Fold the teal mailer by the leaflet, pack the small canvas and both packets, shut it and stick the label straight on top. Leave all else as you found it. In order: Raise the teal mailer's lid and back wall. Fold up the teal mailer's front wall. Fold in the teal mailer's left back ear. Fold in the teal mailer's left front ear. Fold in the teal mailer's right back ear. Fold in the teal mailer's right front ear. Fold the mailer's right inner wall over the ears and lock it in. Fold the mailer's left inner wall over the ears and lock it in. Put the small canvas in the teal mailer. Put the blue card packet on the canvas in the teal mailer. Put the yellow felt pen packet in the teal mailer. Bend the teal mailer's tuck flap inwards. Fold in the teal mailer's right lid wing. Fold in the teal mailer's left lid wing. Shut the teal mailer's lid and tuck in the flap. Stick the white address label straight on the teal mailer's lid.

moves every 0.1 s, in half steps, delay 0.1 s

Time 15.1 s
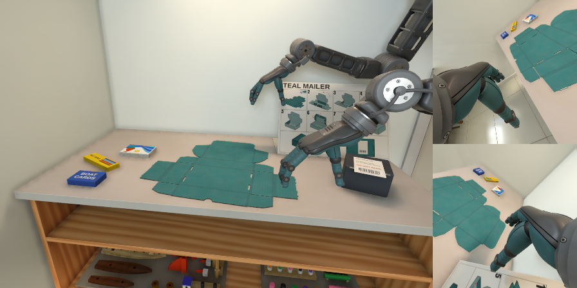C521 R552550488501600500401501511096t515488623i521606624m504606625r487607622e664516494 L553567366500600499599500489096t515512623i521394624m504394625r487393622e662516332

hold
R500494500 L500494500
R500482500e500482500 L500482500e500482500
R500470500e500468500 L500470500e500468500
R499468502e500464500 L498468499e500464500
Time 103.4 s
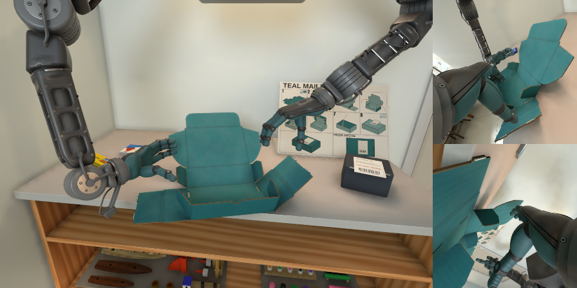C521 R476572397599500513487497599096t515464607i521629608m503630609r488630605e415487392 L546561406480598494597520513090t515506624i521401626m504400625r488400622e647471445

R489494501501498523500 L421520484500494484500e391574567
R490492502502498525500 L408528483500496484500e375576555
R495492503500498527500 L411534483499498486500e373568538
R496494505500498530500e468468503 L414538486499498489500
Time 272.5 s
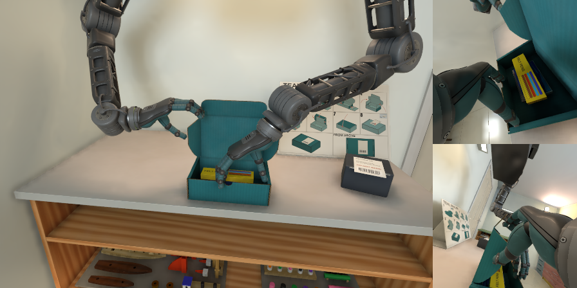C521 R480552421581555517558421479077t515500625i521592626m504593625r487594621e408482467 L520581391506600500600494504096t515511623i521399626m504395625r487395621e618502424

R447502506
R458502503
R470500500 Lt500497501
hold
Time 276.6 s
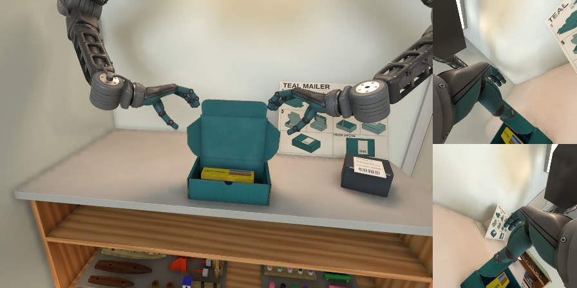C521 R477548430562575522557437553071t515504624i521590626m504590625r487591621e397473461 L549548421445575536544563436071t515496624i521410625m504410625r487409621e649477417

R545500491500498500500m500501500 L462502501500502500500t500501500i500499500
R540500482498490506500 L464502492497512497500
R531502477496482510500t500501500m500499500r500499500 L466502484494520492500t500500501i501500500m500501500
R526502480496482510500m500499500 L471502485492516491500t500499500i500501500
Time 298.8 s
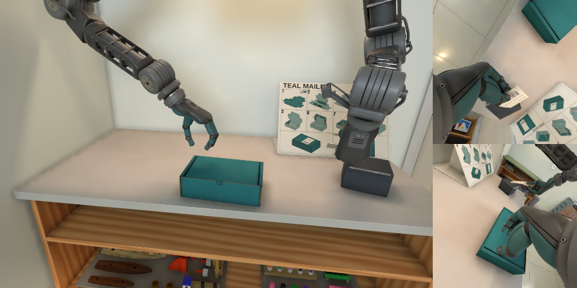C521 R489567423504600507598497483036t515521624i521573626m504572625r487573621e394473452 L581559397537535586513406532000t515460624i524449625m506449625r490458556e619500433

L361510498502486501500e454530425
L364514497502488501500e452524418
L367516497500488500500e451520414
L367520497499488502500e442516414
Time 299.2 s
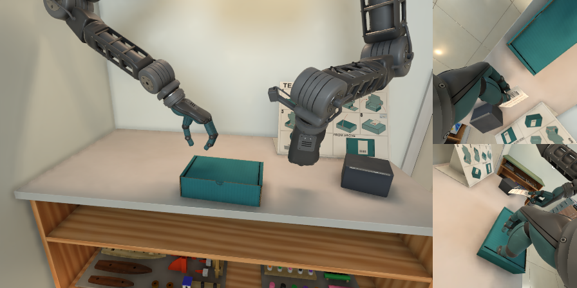C521 R489567423504600507598498483036t515521624i521573626m504572625r487573621e394473452 L552561397529534589510406532000t515460624i524449625m506449625r490458556e610506417

L369522497499488502500e425516437
L377522498500488500500e413512453
L388520500500490500500e423504451
L408516499499492502500e441496446
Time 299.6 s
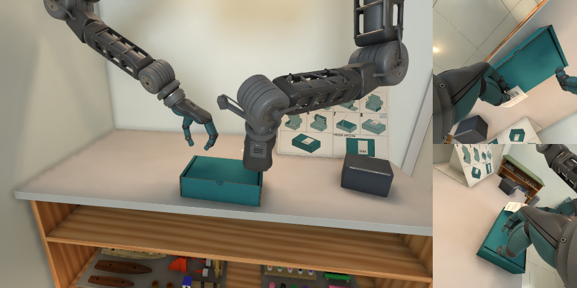C521 R489567423504600507598498483036t515521624i521573626m504572625r487573621e394473452 L524565397522534591508406533000t515460624i524449625m506449625r490458556e595510403

L439512497499494502500e463494457
L472506499e485496481
Le498498496
hold
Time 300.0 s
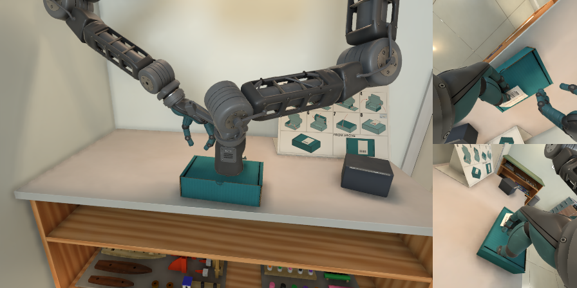C521 R489567423504600507598498483036t515521624i521573626m504572625r487573621e394473452 L510568397518534592507406534000t515460624i524449625m506449625r490458556e585509395

hold
hold
R524504494e524524521 L500504503500498500500
R549508490e549548541 L499510504500496500500e505498494
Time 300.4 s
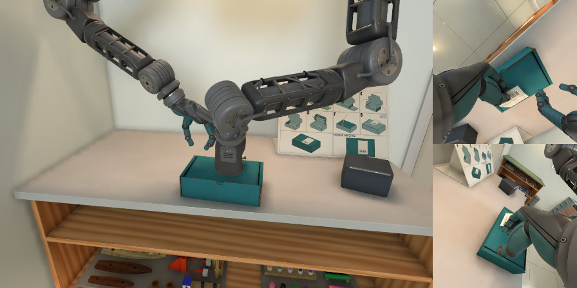C521 R489567423504600507598498483036t515521624i521573626m504572625r487573621e394473452 L510568397518534592507406534000t515460624i524449625m506449625r490458556e586509395

R573510487500502500500e570562545 L500514506500494500500e508498488
R575512484 L500514503t501484494r500499500e508498488
R571512483 L499512502e502498494
R559514488 L500510500500498500500
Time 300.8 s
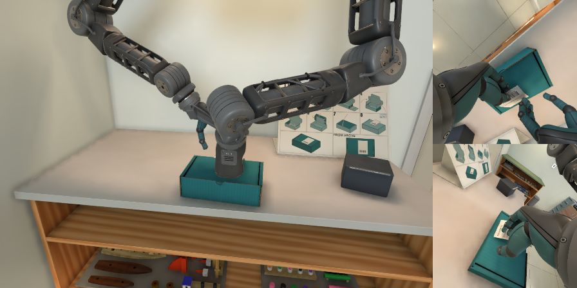C521 R502569420504600507598498482036t515521624i521573626m504572625r487573621e406484459 L510570398515534593506406534000t515460624i524449625m506449625r490457556e587508393

R543512490 L500510500
R531514492 L498508499
R521512497 L498504499
R515510498
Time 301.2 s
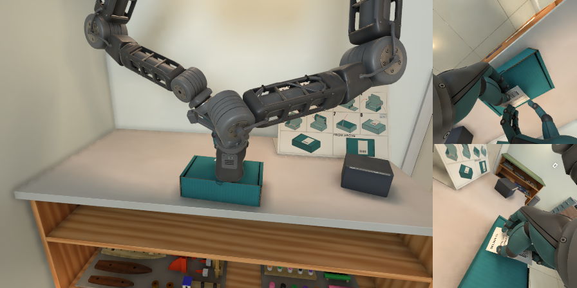C521 R511572418503600507598498482036t515521624i521573626m504572625r487573621e415492460 L510572398514534593505406534000t515460624i524449625m506449625r490457556e586508393

hold
hold
hold
hold
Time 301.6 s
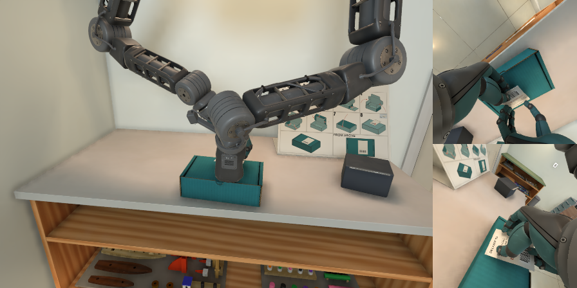C521 R513574417503600507598498482036t515521624i521573626m504572625r487573621e417493460 L510572397514534593505406534000t515460624i524449625m506449625r490457556e586508393

hold
L498500499500502500500
L498500496
L498500496500502500500
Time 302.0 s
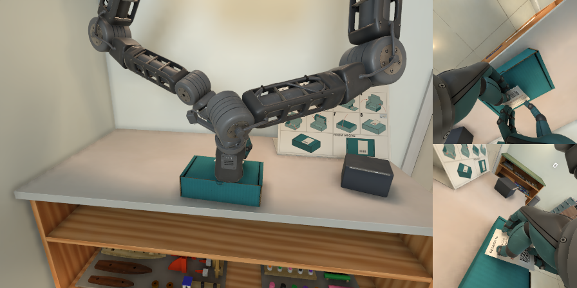C521 R513574417504600507598498482036t515521624i521573626m504572625r487573621e417493460 L510572397515534593506406534000t515460624i524449625m506449625r490457556e586508393

L500500494500504500500
L498500496
L498498496
L498498499500502500500
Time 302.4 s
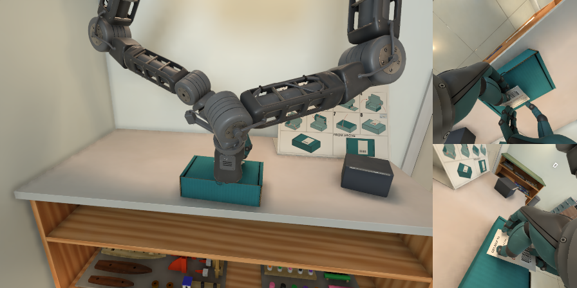C521 R513574417503600507598498482036t515521624i521573626m504572625r487573621e417493460 L510572396517534592506406534000t515460624i524449625m506449625r490457556e585508392

hold
hold
hold
R500506500
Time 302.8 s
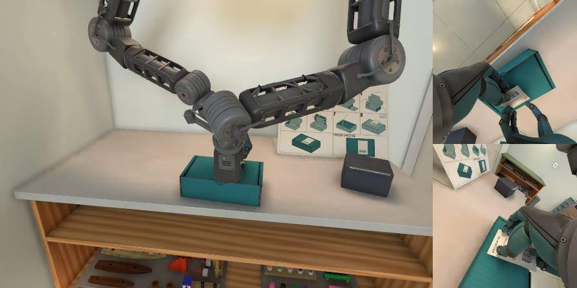C521 R513574417503600507598498482036t515521624i521573626m504572625r487573621e417493460 L510572396518534592507406534000t515460624i524449625m506449625r490457556e585508391

R500510500 L502502501
R500514500500502500500
R500514500 L500502503
R500514500 L500502506
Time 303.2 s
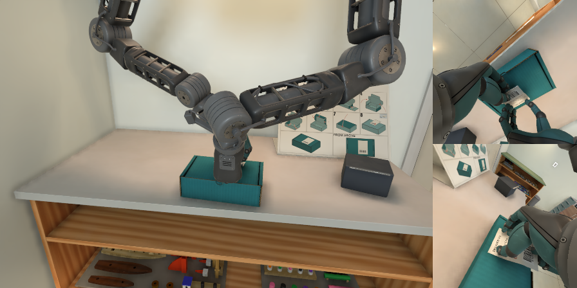C521 R513576418503600507598498481036t515521624i521573626m504572625r487573621e418494460 L510572396518534592507406534000t515460624i524449625m506449625r490457556e585508392

R501512498 L501500508
R500512500 L502500510
R500512500 L503502508
R500512500
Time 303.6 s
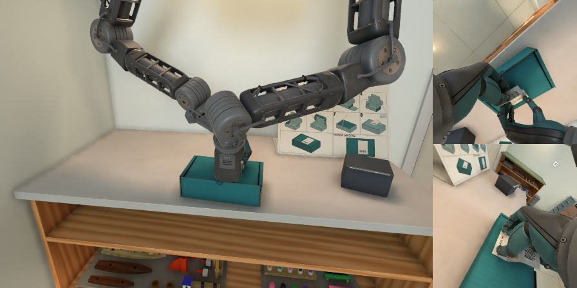C521 R513578418504600507598498481036t515521624i521573626m504572625r487573621e418494460 L510572398518534592507406534000t515460624i524449625m506449625r490457556e585508392

R500512500
R498512499t499501501 L500500500
Rm501501501
Rt500503500i500498499m501500500
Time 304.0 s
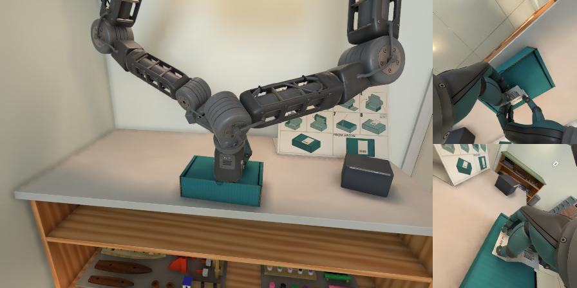C521 R514578417503600507598498481037t516520624i521573626m504572625r487572621e419494460 L510573398518534592507406534000t515460624i524449625m506449625r490457556e586508393

Rt500507499i500495499m500499500
Ri500496499
Rt499506499
Rt499505499i500501500 Lt500488496i498505498m500505498
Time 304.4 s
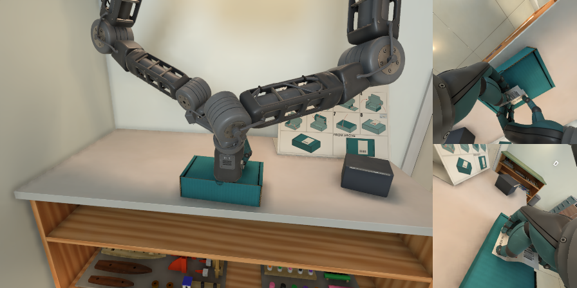C521 R513578417503600507598498481034t516521624i521568625m504572625r487573621e419495460 L510573398518534592507406534000t515460624i524449625m506449625r490457556e586508393

Rt499504500 Lt500496499i499502499m500502499
L501498498t500501500i500499500m500499500
L501496498t500503500i501497500m500497500
Rt500503500 L500494497t500505500i501495500m500495500
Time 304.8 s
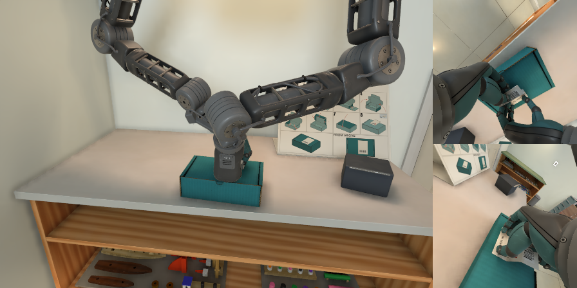C521 R513578417503600507598498481034t516522624i521569625m504571625r487573621e419495460 L510572398518534592507406534000t515461624i524447625m506449625r490457556e586508393

Rt500502500 L501494496t500509500i501489501m500489500r500502504
Rt499501500i500501500 L500494494t500505500i499491500m500488500r500501505
Rm500501500 L501496490i499496500m500490500r500501505
L499496486r500501505
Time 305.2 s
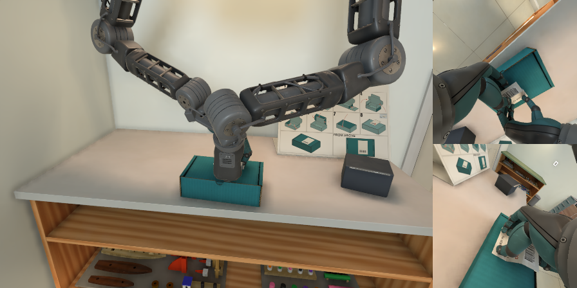C521 R514578417503600507598498481034t516521624i521570625m504571625r487573621e419495460 L510571397518534592507406534016t515468624i524437626m506438625r490458560e586508392

L497498479m500499500r500501505
R499512502t499503500m500499500 L497498473i500502499m500503500r500501504
Rt500504500i500499500 L494498468m500504500
Ri500498500 L494500468
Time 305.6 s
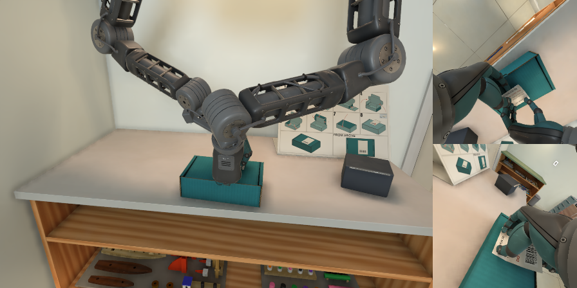C521 R514578417503600507598498481034t516522624i521570625m504572625r487573621e419495460 L509571393518534592507406534015t515468624i524439625m506436625r490459565e584507390

L495502463i500499500
L493502459i500499501
Rt499502500i500501501 L493502459
Rm500500501 L493504465
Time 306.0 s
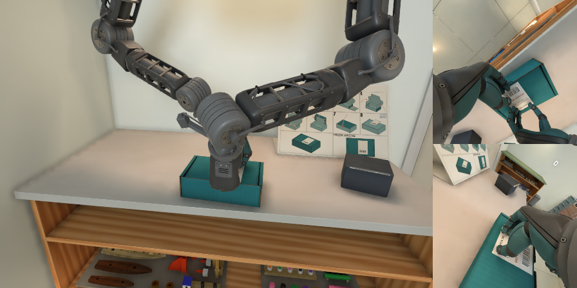C521 R513578417503600507598498481032t516522624i521569625m504571624r487573621e419495460 L507571385518534592507406534014t515468624i524438625m506438625r490459566e580506386

Rt499501500i500502500 L497502479
L499500492
Rt499500500m500501500
Ri500501500
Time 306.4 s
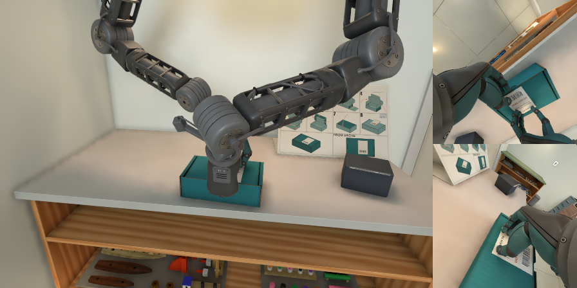C521 R514578417503600507598498481034t516522624i521571625m504570625r487573621e419495460 L507571381518534592507406534014t515468624i524438626m506438625r490459566e578505384

hold
Rt499502500
Rt500504500i500498500m500500501 L503504500
Rt500505500 L503524497
L505546494
Rt499504500 L505558494
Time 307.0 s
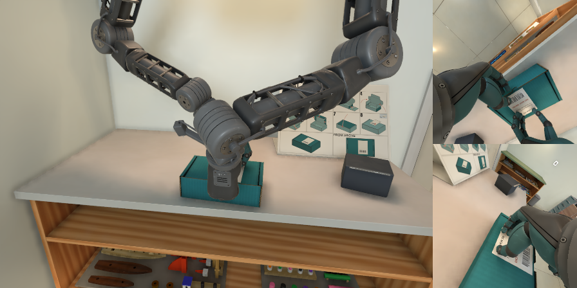C521 R514578417503600507598498481033t516522624i521569625m504571625r487573621e419495460 L507575381518534592506406534014t515468624i524438626m506438625r490459566e577505384

Rt499503500i500501500 L507558498
R500510503t499502500m500501500 L506546508
Rt499501500i500502500 L507532517
L506522521
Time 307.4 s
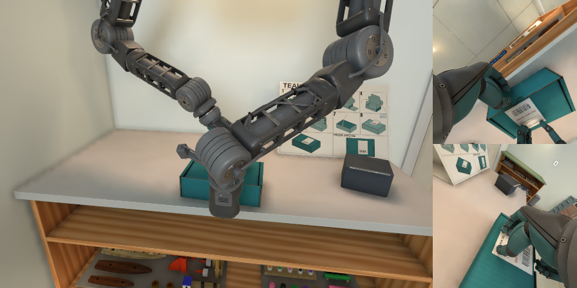C521 R513578417503600507598498481033t516522624i521570625m504571625r487573621e419495460 L508585381518534592507406533014t515468624i524438626m506438625r490459566e573504384

R500508500t499500500 L506516521
R497508492 L502510513
R496508483 L502504504
R494508473e493506475
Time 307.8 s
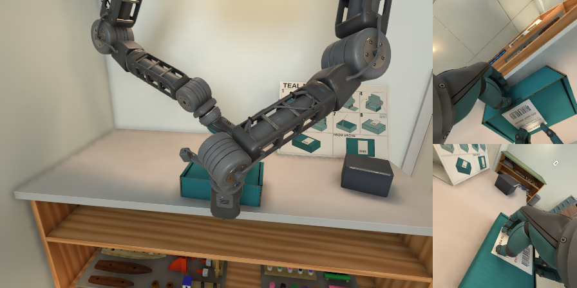C521 R513578416503600507598498481034t517522624i521571625m504571625r487573621e419495460 L509588384518534592507406534014t515468624i524438626m506438625r490459566e573505386

R493508472t498501500
R493508481 Lt501500500
hold
hold
